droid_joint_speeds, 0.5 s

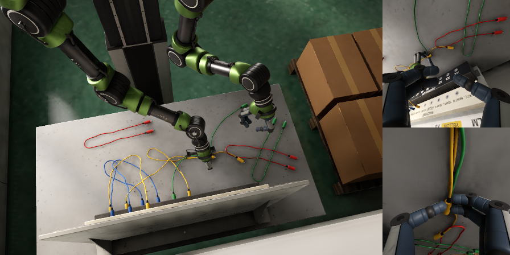R joints -60 15 61 -38 -50 -97, 379 221 854, 0 23 -97, -100 0 0, 6, tips 0 -8 127, 12 17 128, -12 13 132. L joints 38 -17 137 7 -78 -166, 363 379 1102, 19 -19 -96, 71 71 0, 24, tips 0 21 130, 12 -20 130, -12 -20 131. Torso joints 807. Base. Camera 737 67 2153, -37 7 -93, 19 98 0

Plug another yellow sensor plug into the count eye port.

[0.01, -0.03, 0.11, 0.04, -0.06, -0.07, 1.00, 0.000, 0.000, 0.000, 0.000, 0.000, 0.000, 0.000, 0.000, 0.000, 0.00, 0.00, 0.00, 0.00, 0.00, 0.00, 0.81, 0.000, 0.000, 0.000, 0.000, 0.000, 0.000, 0.000, 0.000, 0.000, 0.000, 0.000, 0.000, 0.000]
